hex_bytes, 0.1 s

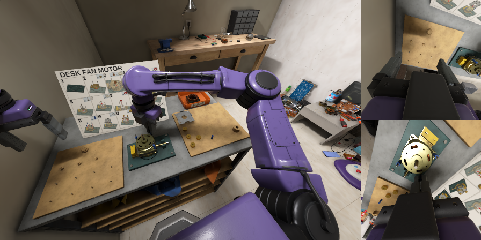R -117 378 313, 0 100 0, -90 0 44, 7. L -415 300 208, 0 100 0, 92 0 39, 94. Base. Head -23 46. Camera 478, 0 72 70, 100 0 0

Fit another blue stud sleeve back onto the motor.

8077FB81C800800800FFF800800800800800800000800800800800800
